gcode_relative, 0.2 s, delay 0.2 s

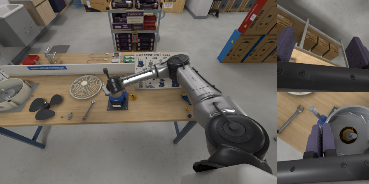R 601 -412 208, 63 -23 -74, -34 -94 0, 5. L 580 193 589, 1 -2 -100, -56 -83 1, 94. Base. Head -62 52. Camera 195 -66 805, 29 -54 -79, -88 -47 0

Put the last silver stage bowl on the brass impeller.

T1 G91 G1 X0.0 Y0.0 Z0.0 A0.0 B0.0 C0.0 S22.4
